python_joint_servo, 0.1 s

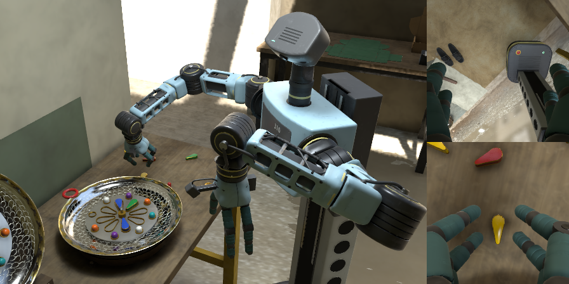R joints 89 56 -104 90 77 -97 -119, 464 -388 81, -19 -38 -91, -90 43 1, 37, tips 19 -27 131, 19 27 131, -19 26 131, -19 -26 131. L joints 161 75 -131 118 118 -107 131, 352 323 334, 0 0 -100, 0 -100 0, 112, tips 19 66 131, 19 -66 131, -19 -66 131, -19 66 131. Torso joints 682. Base. Camera 567 944 919, -24 -83 -50, -96 27 1
right.servo_j([1.547, 0.980, -1.808, 1.579, 1.348, -1.696, -2.078])
right.gripper.move(0.037)
right.move_thumb(0.019, -0.027, 0.131)
right.move_index(0.019, 0.027, 0.131)
right.move_middle(-0.019, 0.026, 0.131)
right.move_ring(-0.019, -0.026, 0.131)
left.servo_j([2.809, 1.302, -2.293, 2.062, 2.054, -1.868, 2.292])
left.gripper.move(0.112)
left.move_thumb(0.019, 0.066, 0.131)
left.move_index(0.019, -0.066, 0.131)
left.move_middle(-0.019, -0.066, 0.131)
left.move_ring(-0.019, 0.066, 0.131)
torso.move(0.682)
base.move(0.000, 0.000, 0.000)

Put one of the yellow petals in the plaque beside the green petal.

right.servo_j([1.496, 1.012, -1.822, 1.566, 1.325, -1.637, -2.061])
right.move_thumb(0.019, -0.026, 0.131)
right.move_middle(-0.019, 0.026, 0.132)
right.move_ring(-0.019, -0.027, 0.131)
left.servo_j([2.809, 1.302, -2.293, 2.063, 2.053, -1.868, 2.292])
